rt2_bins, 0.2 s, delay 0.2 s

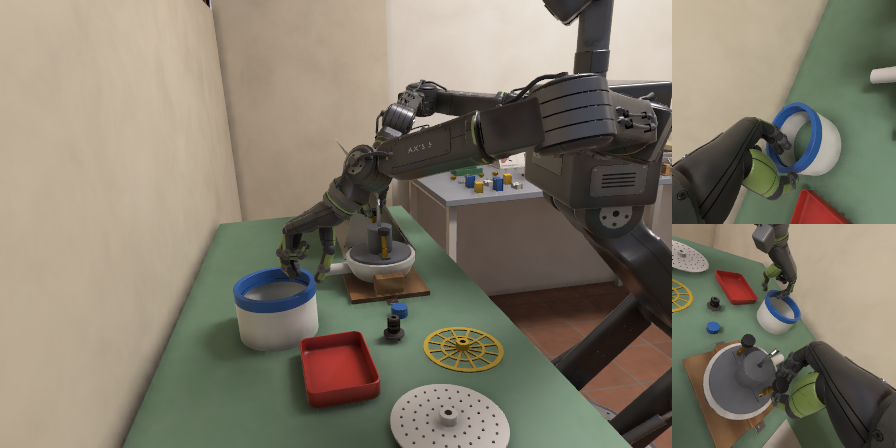R 496 24 157, 0 2 -100, 77 64 2, 17, tips 15 30 124, 23 62 125, 6 61 125, -10 43 56, -22 42 51. L 626 292 127, 16 19 -97, -91 40 -7, 34, tips 15 -22 124, 24 -71 125, 7 -72 125, -10 -40 66, -21 -39 60. Base. Camera 519 1033 457, 6 -95 -31, -100 -4 -7

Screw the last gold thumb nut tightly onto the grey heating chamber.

0 128 128 127 127 129 168 250 128 128 128 128 128 128 128 128 128 128 128 128 128 128 128 128 128 128 128 128 128 165 128 128 128 128 128 128 128 128 128 128 128 128 128 128 128 128 128 128
